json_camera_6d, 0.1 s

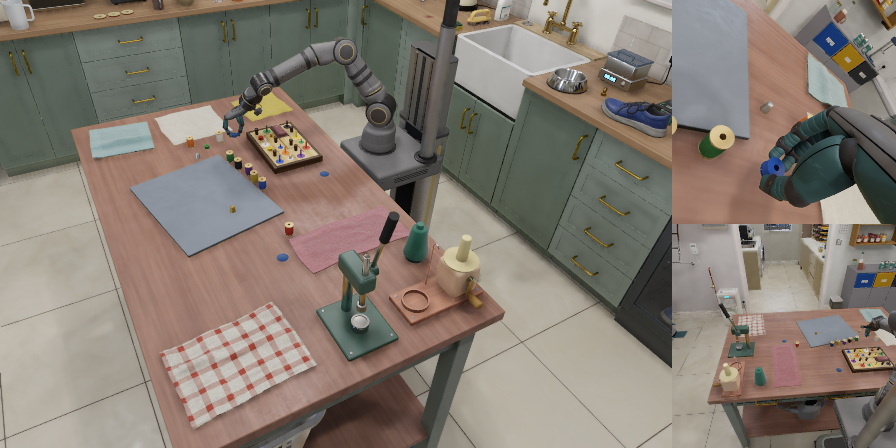R -372 -332 1903, -4 76 65, -100 0 -6, 13, tips 13 27 104, 20 54 105, 5 52 105. Base. Camera 1084, 4 -76 -65
{"arm": {"position": [-0.372, -0.332, 1.903], "rotation": [0.048, 0.648, -0.760, -0.998, -0.001, -0.064], "gripper": 0.013, "thumb": [0.013, 0.027, 0.104], "index": [0.020, 0.054, 0.105], "middle": [0.005, 0.052, 0.105]}, "base": [0.000, 0.000, 0.000]}

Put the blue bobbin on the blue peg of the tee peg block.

{"arm": {"position": [-0.309, -0.330, 1.905], "rotation": [0.005, 0.645, -0.764, -0.999, -0.023, -0.026], "gripper": 0.000, "thumb": [0.014, 0.032, 0.103], "index": [0.020, 0.052, 0.104], "middle": [0.005, 0.050, 0.104]}, "base": [0.000, 0.000, 0.000]}
